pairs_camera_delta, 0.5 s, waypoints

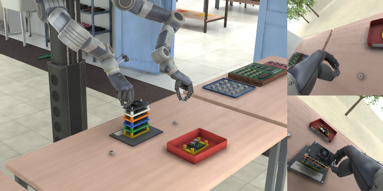R -80 35 1880, -1 93 37, 71 27 -65, 8, tips 12 34 124, 24 59 125, 6 57 124, -10 42 56, -22 42 51. L 190 11 2068, -1 93 36, -100 -1 0, 9, tips 15 -35 124, 24 -58 125, 6 -60 125, -10 -43 56, -22 -42 51. Base. Camera 1686, 1 -93 -37

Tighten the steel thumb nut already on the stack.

R: position x=+3 y=-1 z=+0 rotation rx=-1.0 ry=+44.0 rz=+17.7 grip=-8 thumb thumb_x=+8 thumb_y=+14 thumb_z=-4 index index_x=-1 index_y=-4 index_z=-1 middle middle_x=+0 middle_y=-3 middle_z=-1 ring ring_x=+0 ring_y=+0 ring_z=+0 little little_x=+1 little_y=+0 little_z=+0 | L: position x=+0 y=+0 z=+0 rotation rx=+0.4 ry=+0.4 rz=+0.1 grip=-9 thumb thumb_x=+2 thumb_y=-13 thumb_z=-4 index index_x=-1 index_y=+5 index_z=-2 middle middle_x=+0 middle_y=+7 middle_z=-3 ring ring_x=+0 ring_y=+0 ring_z=+0 little little_x=+0 little_y=+0 little_z=+0 | base forward=+0 left=+0 turn_left=+0.0
